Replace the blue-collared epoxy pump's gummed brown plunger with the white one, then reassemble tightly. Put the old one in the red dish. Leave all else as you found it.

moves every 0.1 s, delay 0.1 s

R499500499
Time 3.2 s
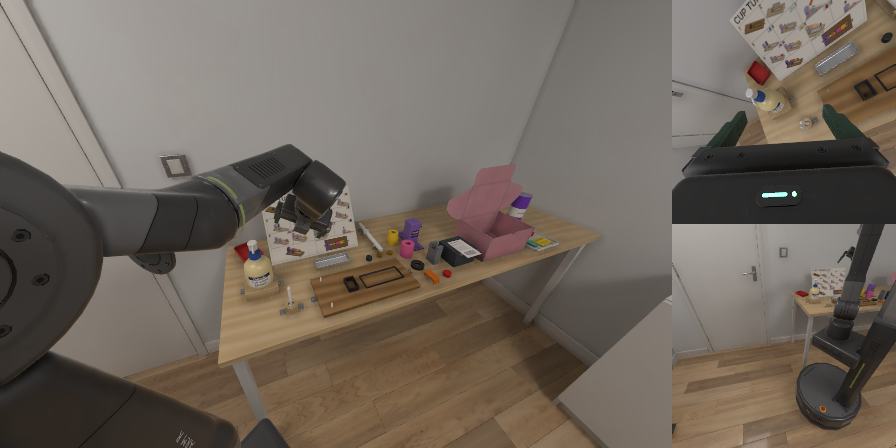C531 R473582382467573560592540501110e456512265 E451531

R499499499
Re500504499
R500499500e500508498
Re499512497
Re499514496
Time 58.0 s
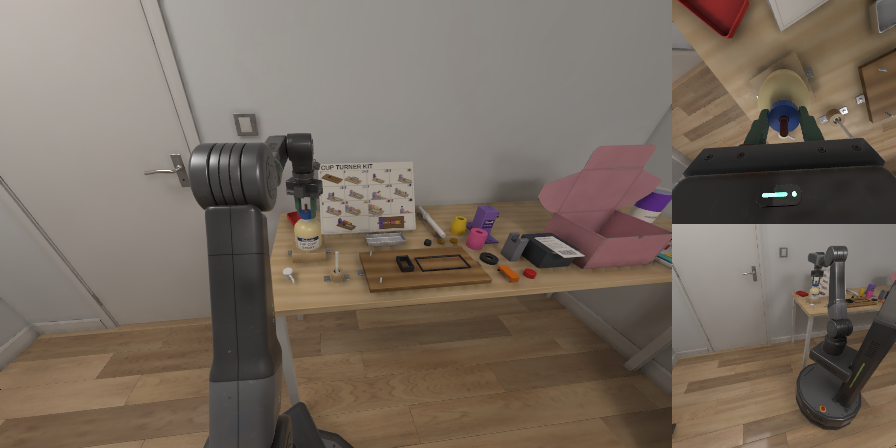C531 R474595422500600500598500478041e464528330 E466531

hold
hold
R500499498500500500510
hold
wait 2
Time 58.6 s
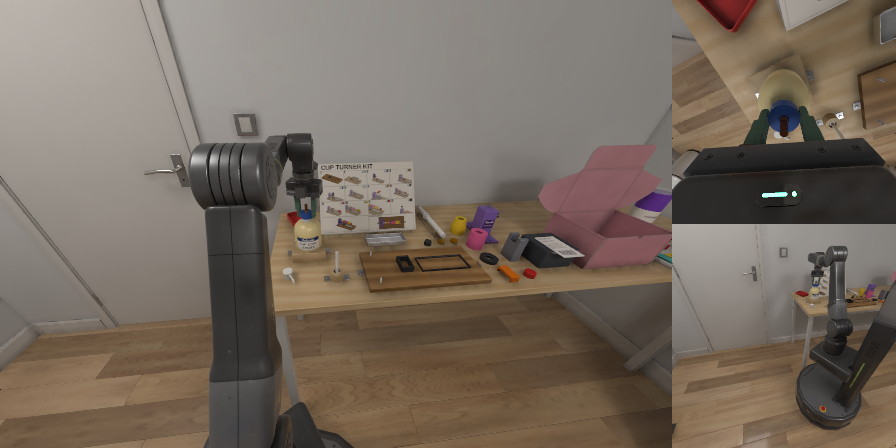C531 R474595422500600500598500480050e464528330 E466531

hold
hold
R500499499500511500500
R500499499500532500500
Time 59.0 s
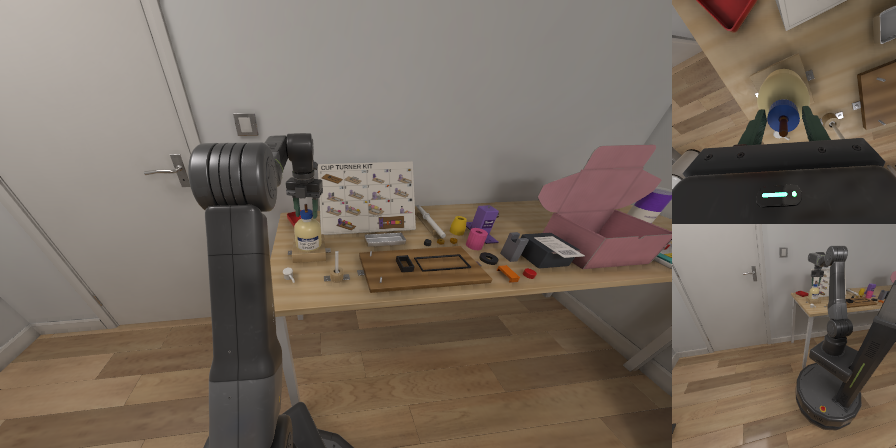C531 R474595422500600500596500473051e464528330 E466531

R500499499501546500500
R499499499501550500500
R499499498500550500500
R500499498500550500500
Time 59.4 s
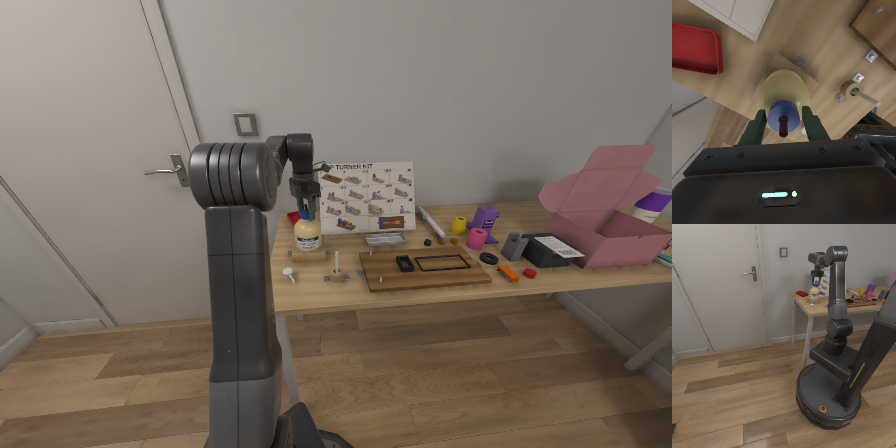C531 R474595422500600500554500416051e464528330 E466531

R500499499500550500500
R500499499500551500500
R500499499500551500500
R500498498500550500500
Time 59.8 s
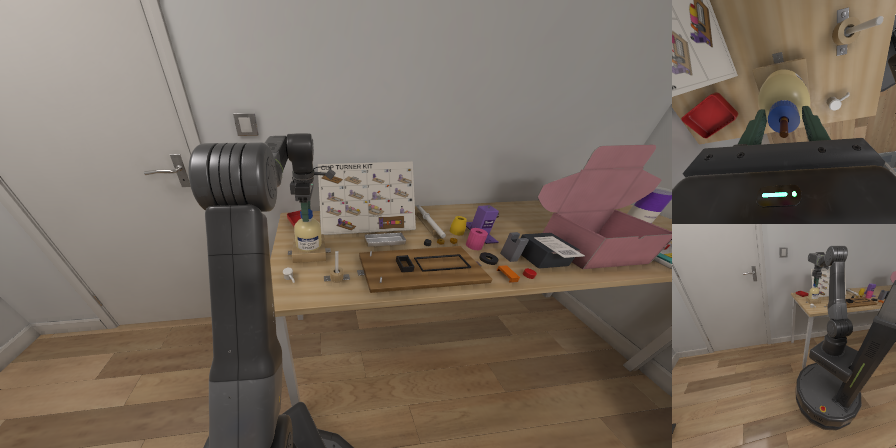C531 R474595422500600500480500402051e464528330 E466531

R499499498500550500500
R499499499500550500500
R500499499500550500500
R500499498500551500500
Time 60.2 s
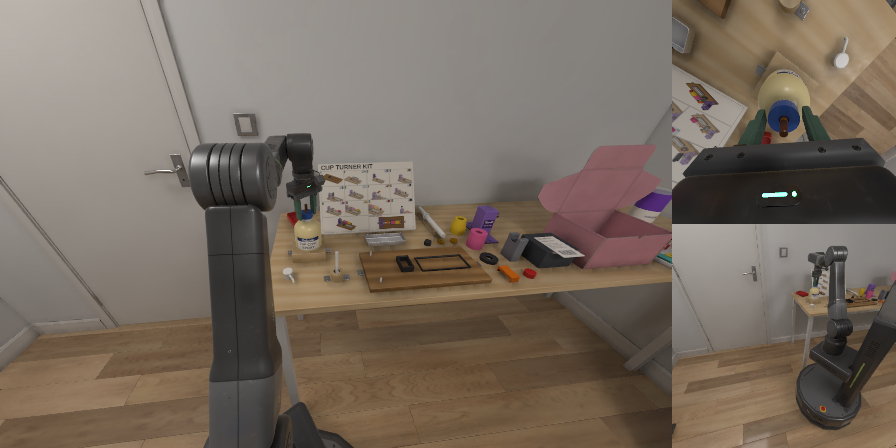C531 R474595422500600500424500435051e464528330 E466531

R500499498500551500500
R499499499501550500500
R500499499501550500500
R500498498500550500500
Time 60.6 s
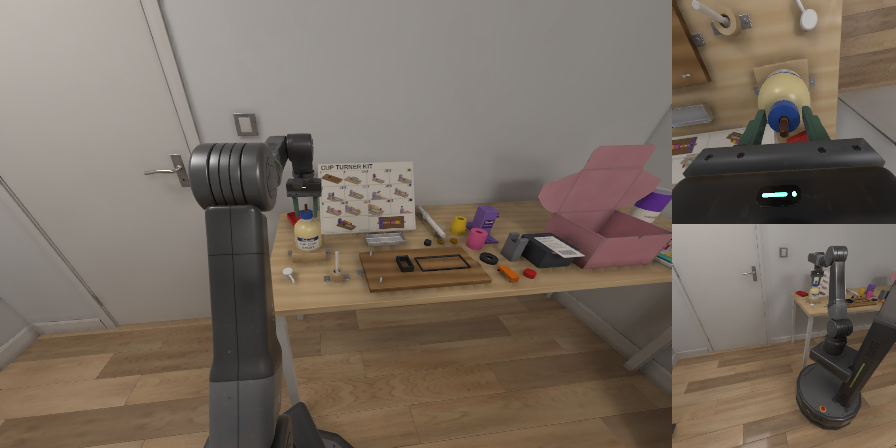C531 R474595422500600500400500507051e464528330 E466531

R500499498500550500500
R499499499500551500500
R499499499500551500500
R500499499500550500500
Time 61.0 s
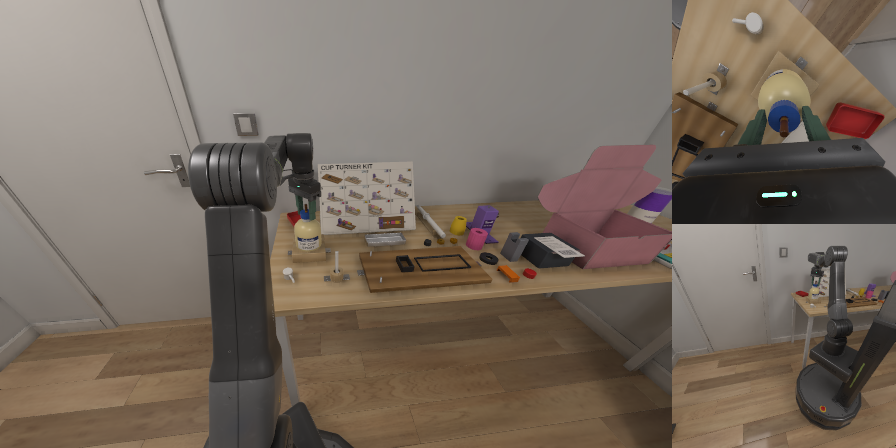C531 R474595422500600500441500580051e463528330 E466531

R500499498501550500500
R500499498501550500500
R500499498500539500500
R500499499500519500500
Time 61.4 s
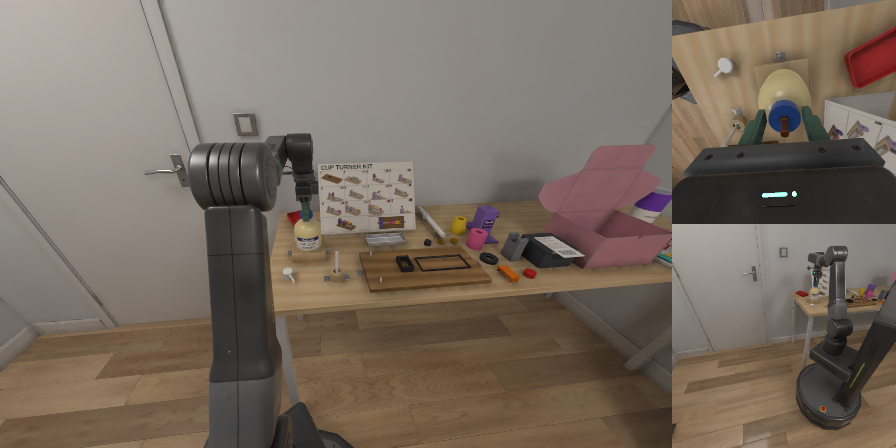C531 R474595422500600500506500600051e464528330 E466531

hold
hold
R500499499500499500460
R500499499500500500460
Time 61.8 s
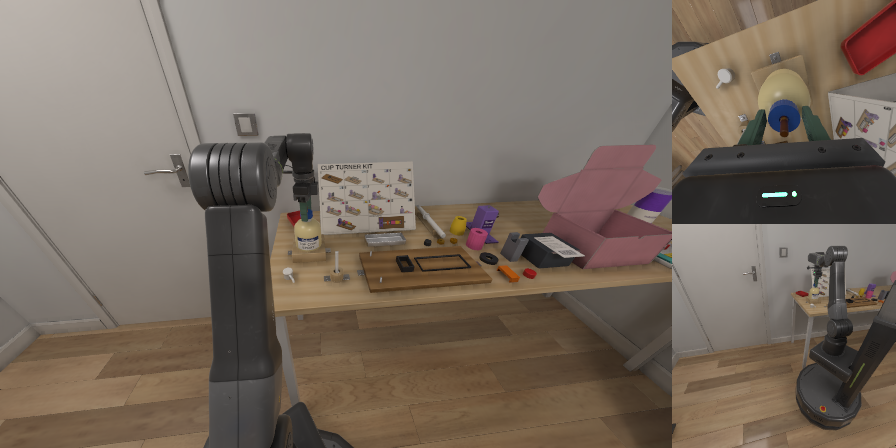C531 R474595422500600500510500600051e463528330 E466531

R500499498500500500460
hold
R499499498501500500460
R499499498501500500490
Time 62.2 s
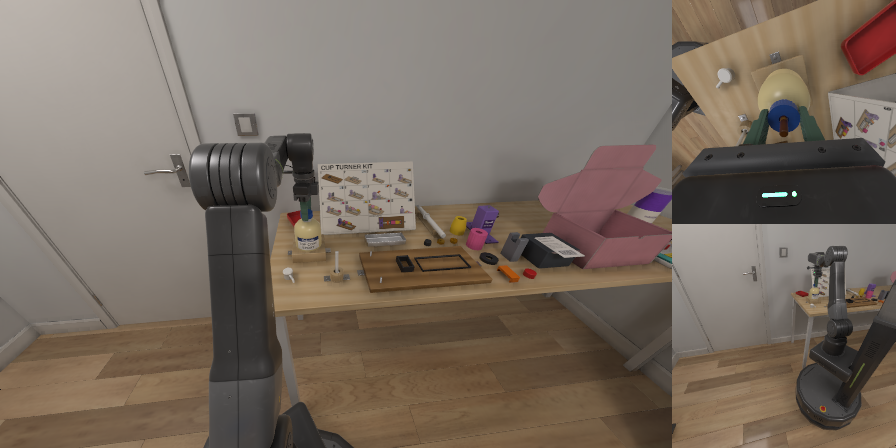C531 R474595422500600500510500599042e463528330 E466531

R499499498500488500490
R499498498500468500490
R499498498500455500500
R499498498500450500500
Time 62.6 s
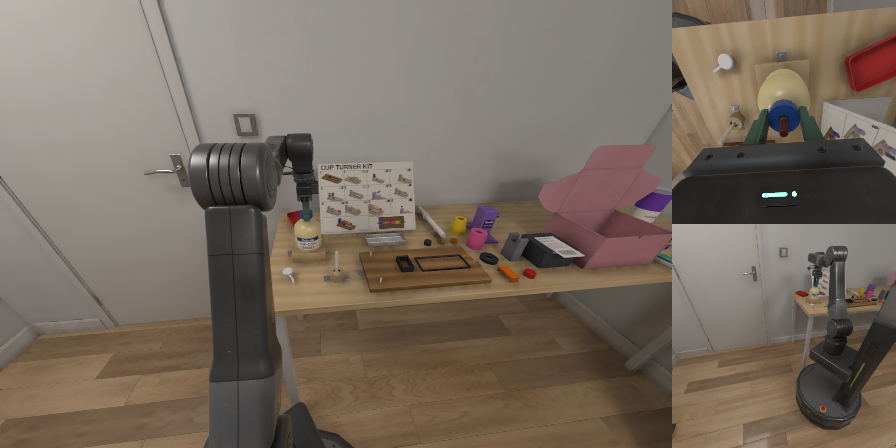C531 R474595422500600500470500596042e463528330 E466531

R499498498500449500500
R499498498500449500500
R500498498500449500500
R500498498500449500500
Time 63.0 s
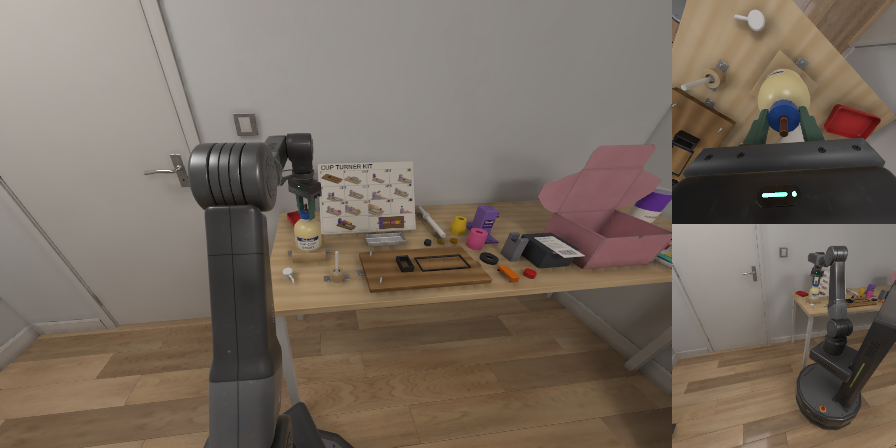C531 R474595422500600500412500548042e464528330 E466531

R500498498500449500500
R500498498500449500500
R500498498500449500500
R500498498500449500500
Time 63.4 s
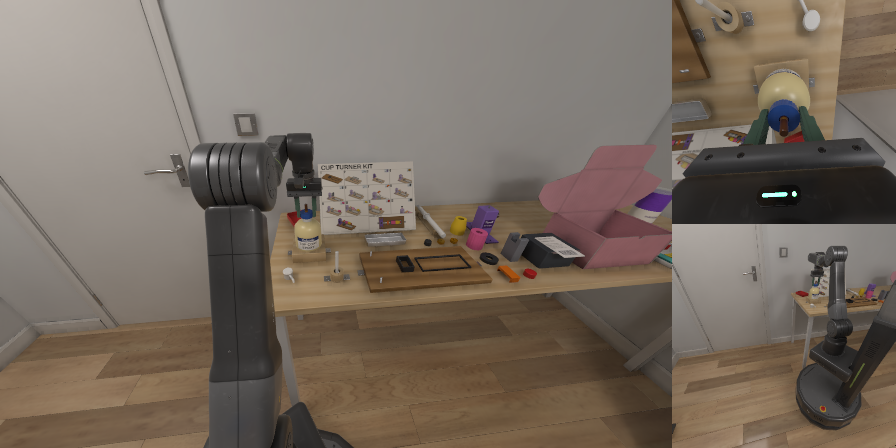C531 R474594422500600500401500483042e464528330 E466531

R500498498500449500500
R500498498500449500500
R500498498500450499500
R500498498500450499500
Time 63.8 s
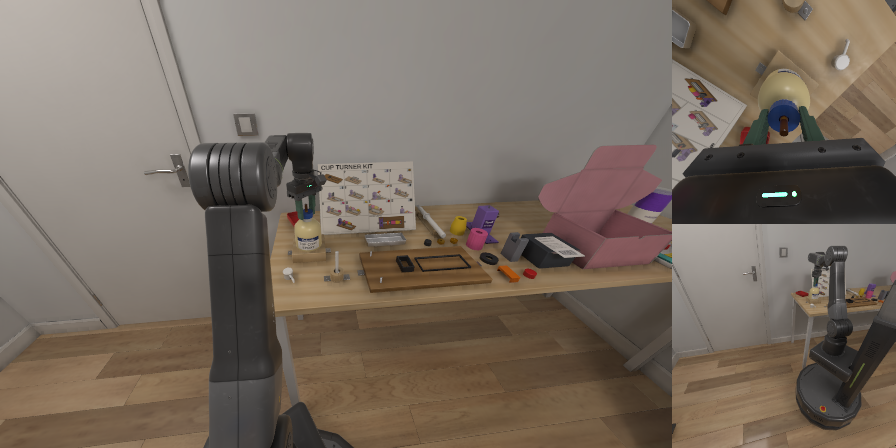C531 R474594422500600500448500415042e464528330 E466531

R500498498500449500500
R501498498500449500500
R501498498500449499500
R501497498500448499500
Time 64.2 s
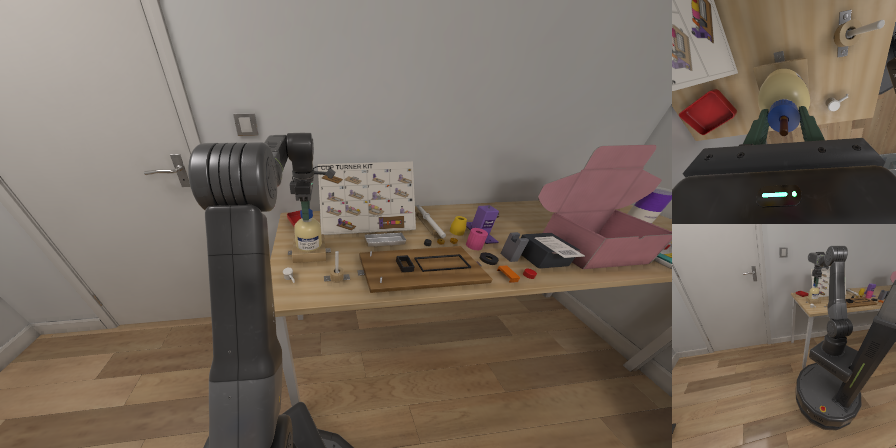C531 R474594422500600500523500403042e464528330 E466531

R501497498500448500500
R500496498500448500500
R500496499500459499500
R500498499500480500500
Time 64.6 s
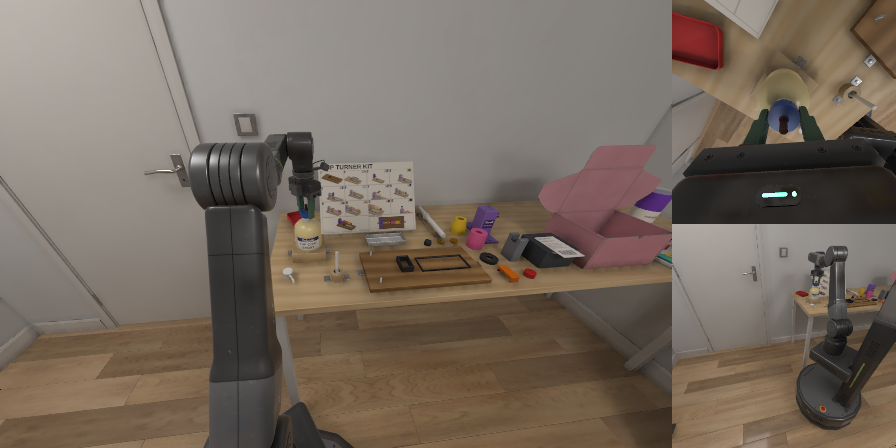C531 R474593422500600500582500442042e463528330 E466531

hold
hold
hold
R500488499
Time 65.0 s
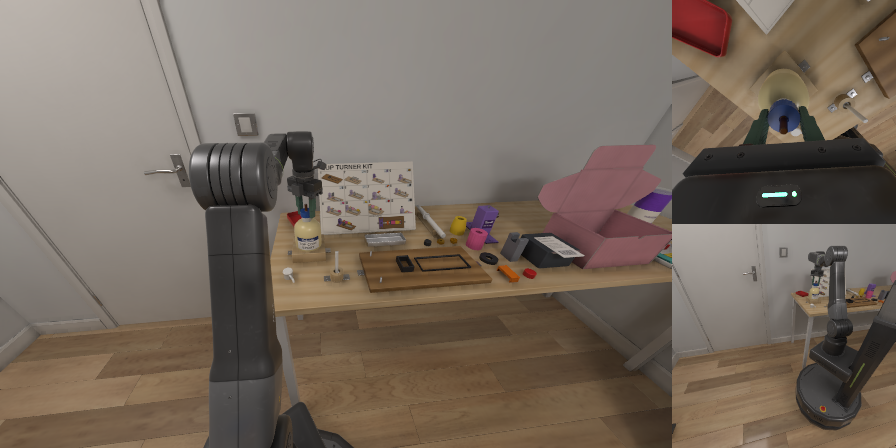C531 R474593422500600500584500446042e464528330 E466531

R500475498
R500468498
R500467496501502500500
R500474488500506500500
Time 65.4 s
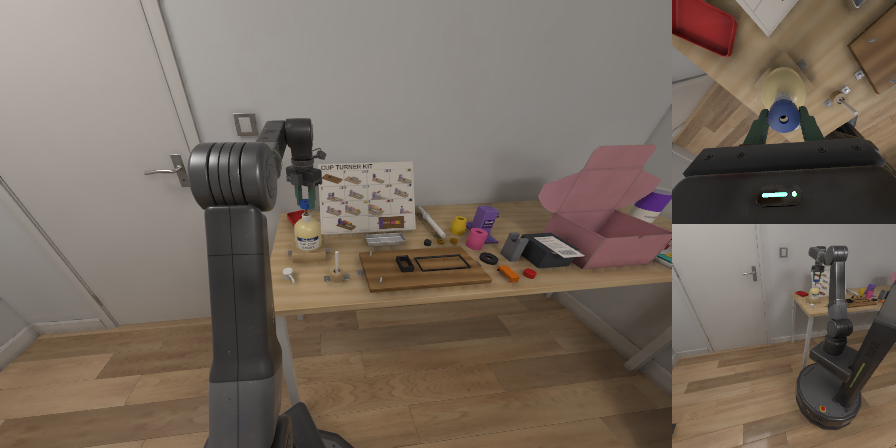C531 R474581421500600500583500445042e464527329 E466531

R501483479500511500500
R502495474500515500500
R502506473500518500500
R502514474500519500500
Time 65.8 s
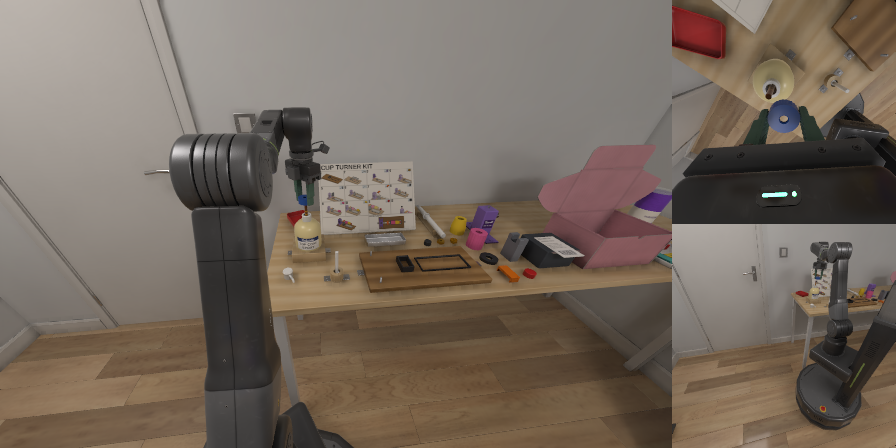C531 R475578413500600500572501431042e464523322 E466531

R502518476500519500500
R502521479500519500500
R501523482500519500500
R501524484500519500500
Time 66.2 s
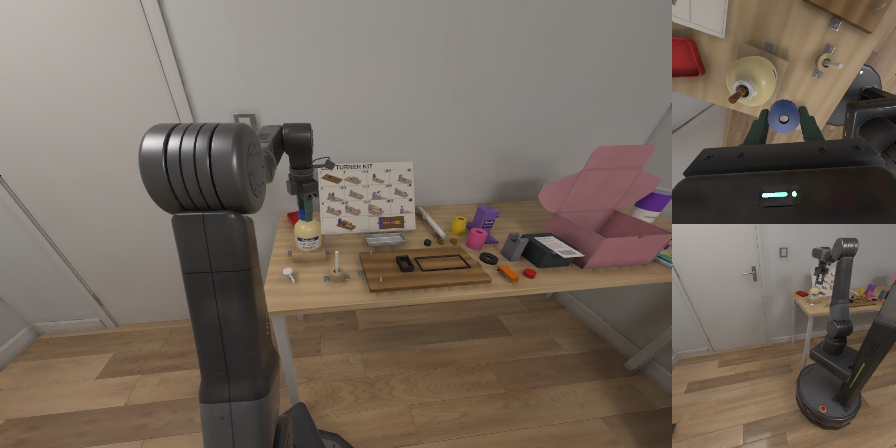C531 R476588403500600501546501411042e465519311 E466531

R501525485500519500500
R501526486500519500500
R501526487500519500500
R501526489500519500500
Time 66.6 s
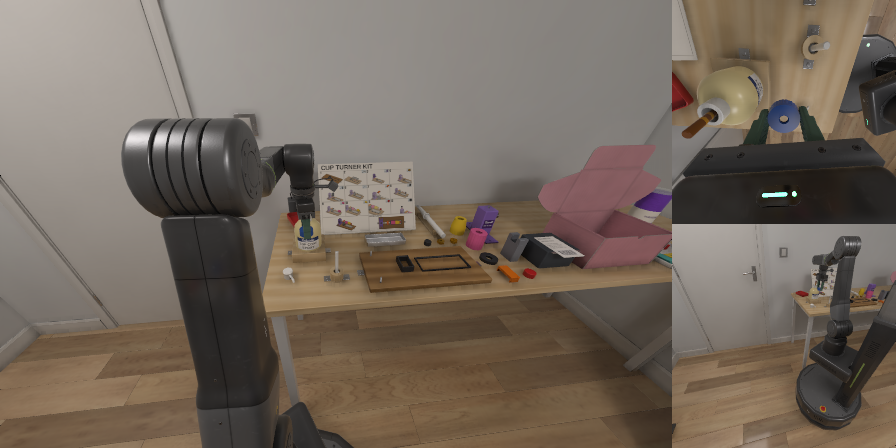C531 R476600397500600501518501402042e465518308 E466531

R500527490500519500500
R500528491500519500500
R500528492500519500500
R500528493500519500500
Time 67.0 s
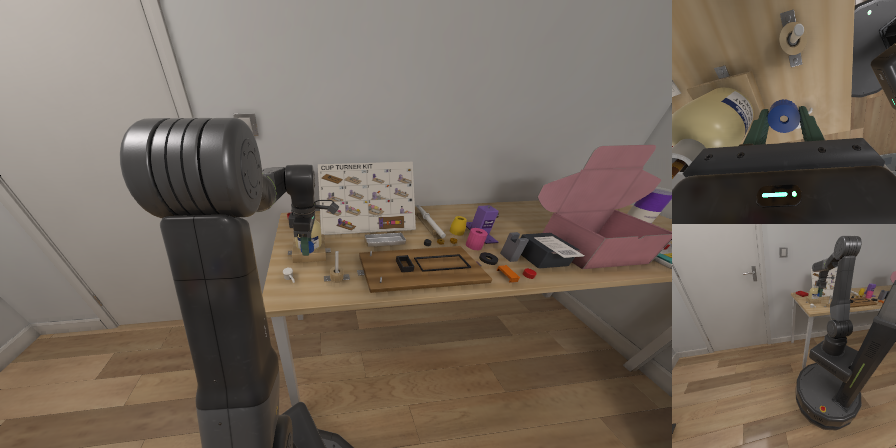C531 R476613393500600500488500401042e465518309 E466531

R500528494500518500500
R500528495500518500500
R500527496500517500500
R500522497500511500500
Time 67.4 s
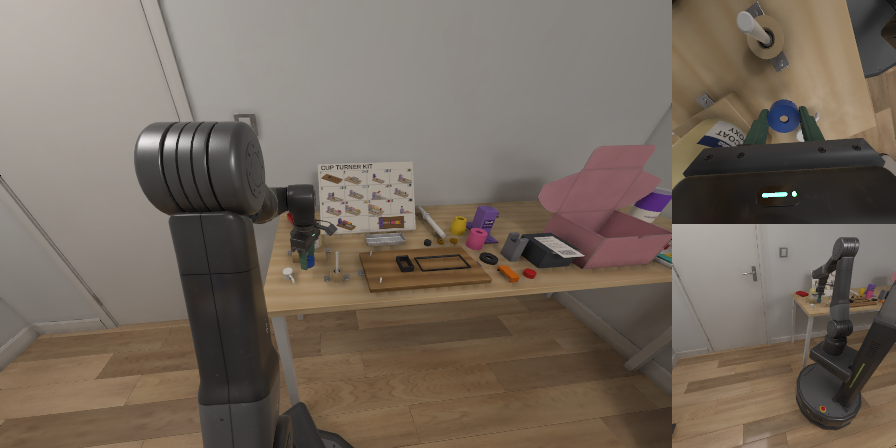C531 R477625391500600500462500408042e465519313 E466531

R500515499500506500500
R500509499500503500500
R500505499
hold
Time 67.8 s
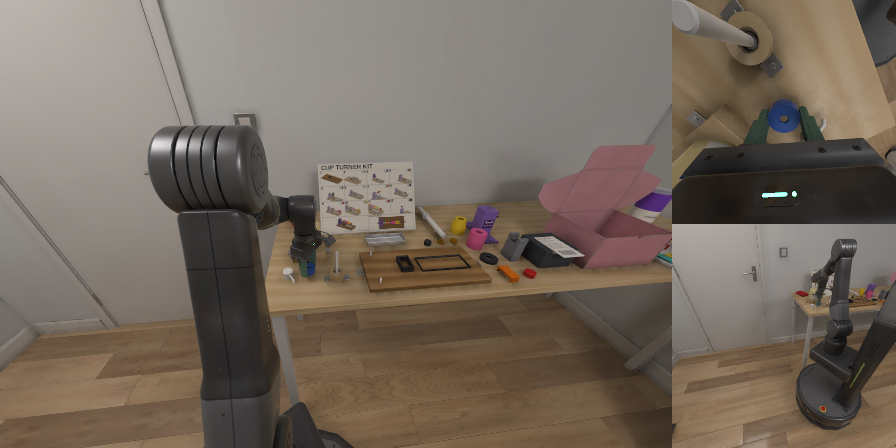C531 R477631391500600500456500410042e465520315 E466531

hold
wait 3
R500500500
hold
hold
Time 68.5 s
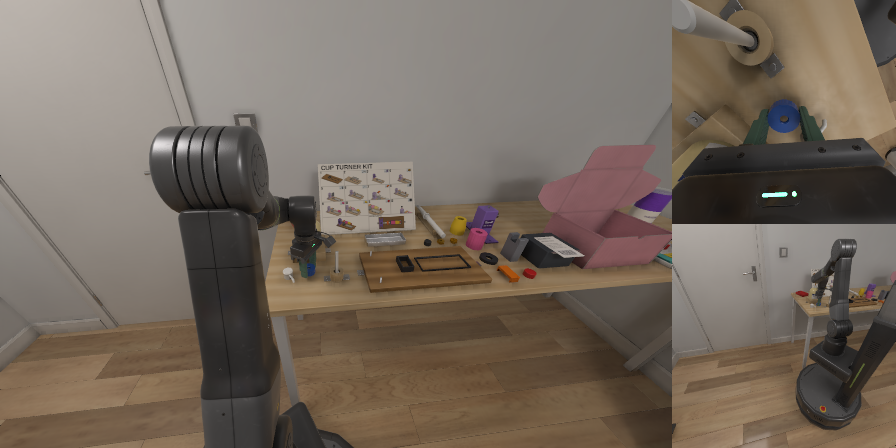C531 R477631391500600500456500410042e465520315 E466531

hold
R500502499
R499506499
R499507499
R500506499
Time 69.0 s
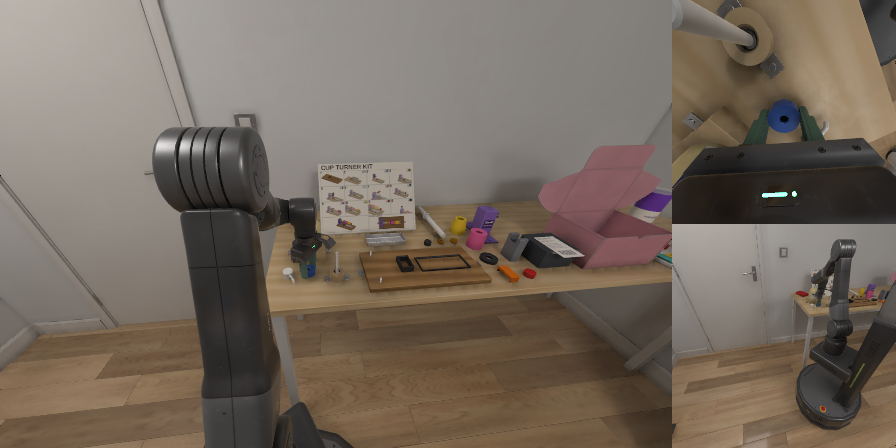C531 R477633391500600500456500410042e465521316 E466531

R500504499
hold
hold
R500499499
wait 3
R500500499500500500518
hold
hold
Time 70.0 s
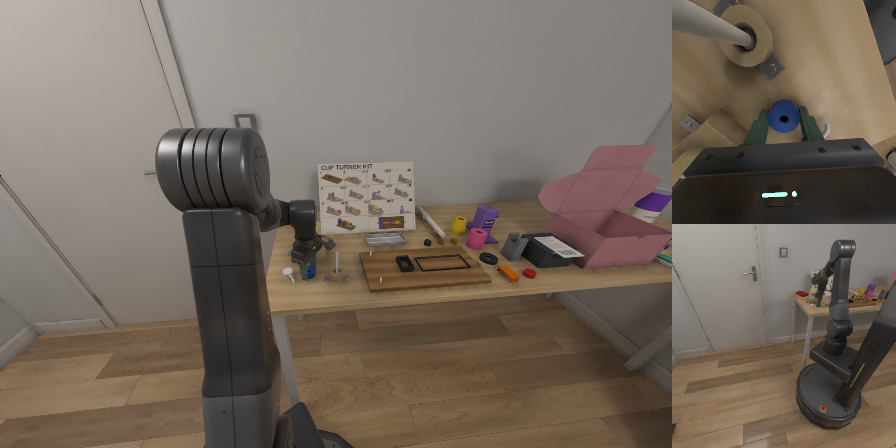C531 R477634391500600500456500410042e465521317 E466531

hold
R499499500
hold
hold
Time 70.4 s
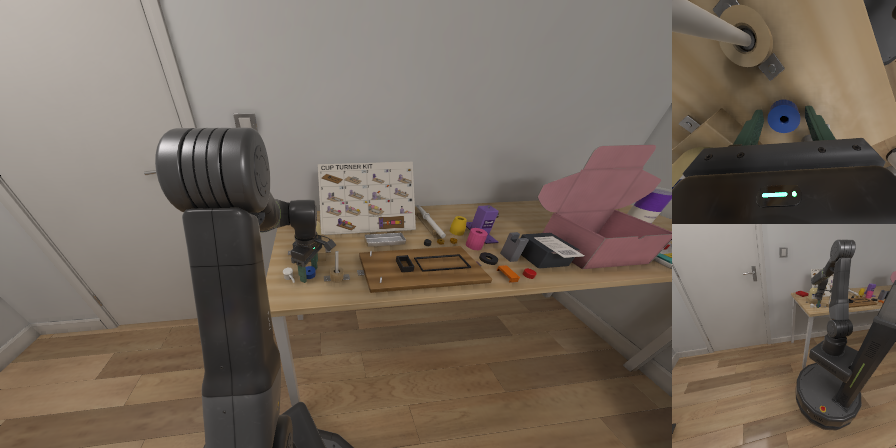C531 R477634391500600500456500410060e465521317 E466531

hold
R500488499501501500500
R500476499501502500495
R500472501504506500500
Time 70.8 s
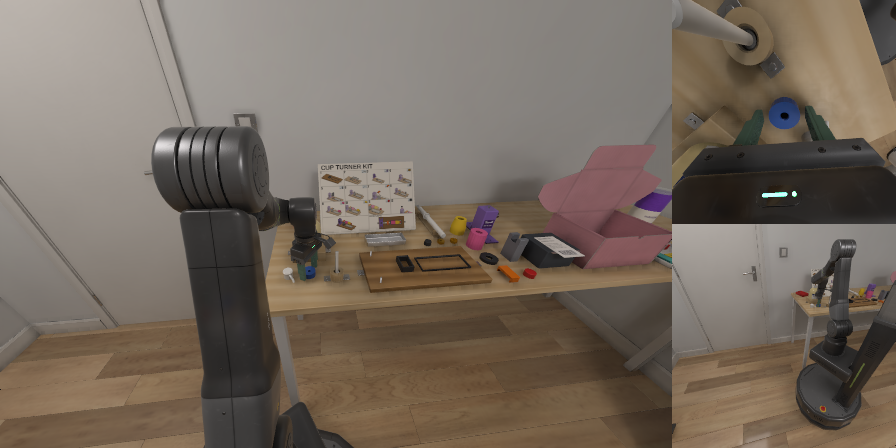C531 R477629391500600501455500411060e465520314 E466531

R499474503507510500491
R499476505508513500500
R499477507509515501488
R499478509510516502500
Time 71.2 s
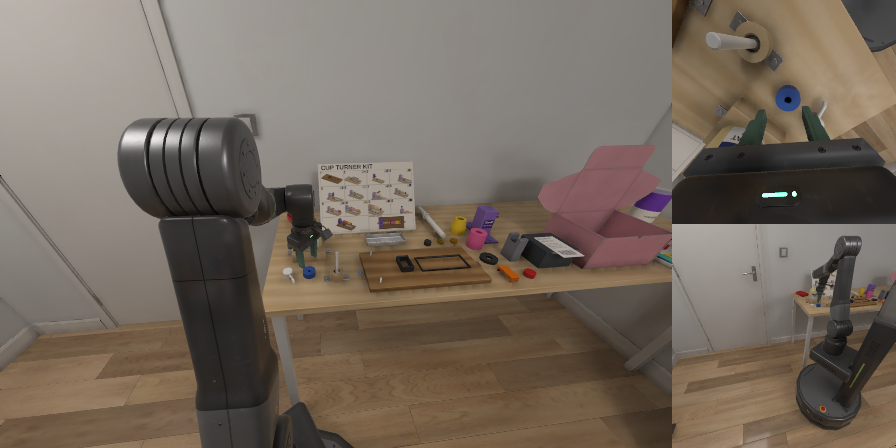C531 R476618394500599512439510421048e465517306 E466531

R499478509511516502496
R498478510511516502500
R498478510510516503496
R499479511510515504500
